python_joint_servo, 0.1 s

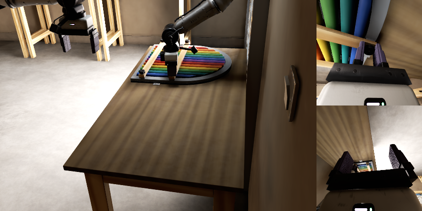R joints 65 7 -85 92 65 -92 84, 443 74 298, 0 0 -100, 0 -100 0, 94. L joints -3 63 -80 120 8 -57 0, 82 301 57, 0 0 -100, 99 16 0, 25. Torso joints 620. Base. Camera 1387 594 669, -83 -23 -50, -24 97 -6
right.servo_j([1.133, 0.118, -1.491, 1.613, 1.137, -1.611, 1.469])
right.gripper.move(0.094)
left.servo_j([-0.044, 1.103, -1.391, 2.097, 0.134, -1.002, 0.007])
left.gripper.move(0.025)
torso.move(0.620)
base.move(0.000, 0.000, 0.000)

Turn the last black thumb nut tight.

right.servo_j([1.134, 0.118, -1.490, 1.615, 1.139, -1.613, 1.470])
left.servo_j([0.060, 1.111, -1.518, 2.101, 0.124, -0.995, -0.376])
left.gripper.move(0.015)
torso.move(0.619)
